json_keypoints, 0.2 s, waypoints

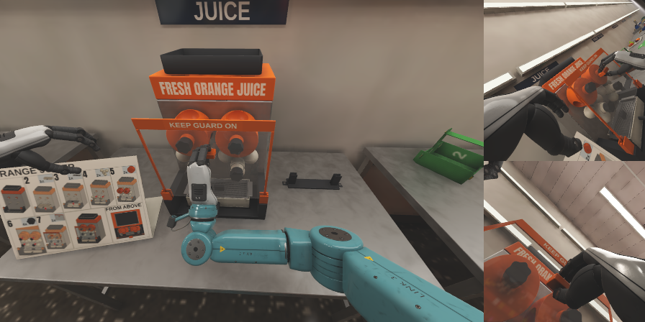R 516 120 326, 100 1 4, -4 -1 100, 10, tips 15 32 124, 23 58 125, 6 58 125. L 462 410 343, 45 -35 -82, -65 50 -57, 54, tips 15 -13 125, 23 -81 125, 6 -81 126. Base. Head 3 39. Camera 166 4 593, 77 4 -63, 5 -100 0
{"right": {"points": [396.4, 119.7, 321.3, 516.9, 120.5, 310.9, 515.7, 120.3, 341.2], "thumb": [14.6, 32.4, 123.8], "index": [23.3, 57.7, 124.9], "middle": [6.0, 57.8, 125.3]}, "left": {"points": [408.0, 451.4, 441.8, 438.6, 428.0, 322.4, 486.3, 391.1, 364.5], "thumb": [15.3, -12.7, 124.6], "index": [23.5, -81.2, 125.0], "middle": [6.1, -81.4, 125.5]}, "base": [0.0, 0.0, 0.000], "head": [0.048, 0.687]}

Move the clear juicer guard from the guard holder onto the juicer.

{"right": {"points": [396.4, 119.7, 305.9, 516.7, 120.5, 301.0, 515.9, 120.3, 321.2], "thumb": [16.6, 50.3, 117.8], "index": [22.3, 50.7, 121.9], "middle": [6.0, 49.8, 121.3]}, "left": {"points": [407.6, 451.5, 442.0, 438.2, 428.2, 322.5, 486.0, 391.1, 364.7], "thumb": [15.0, -12.2, 124.2], "index": [23.4, -81.2, 125.5]}, "head": [0.046, 0.687]}
